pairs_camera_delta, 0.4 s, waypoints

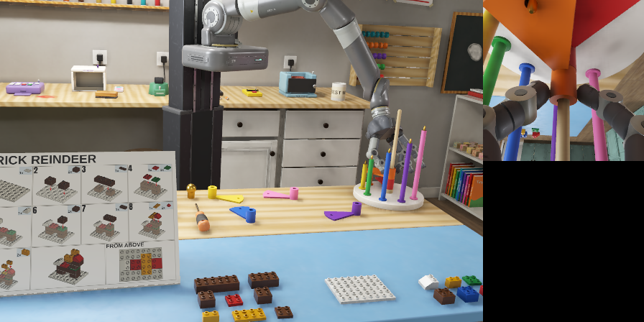R 497 20 1681, 11 97 -23, 96 -4 27, 26, tips 0 -26 176, 30 94 176, 0 23 178, -30 99 175. Base. Camera 1311, 5 -96 -29

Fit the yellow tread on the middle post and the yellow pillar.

position x=-16 y=-50 z=+11 rotation rx=+0.4 ry=+0.4 rz=+0.3 grip=+25 thumb thumb_x=+0 thumb_y=-12 thumb_z=+0 index index_x=+0 index_y=+24 index_z=-15 middle middle_x=+0 middle_y=+13 middle_z=+0 ring ring_x=+0 ring_y=+20 ring_z=-13 | base forward=+0 left=+0 turn_left=+0.0
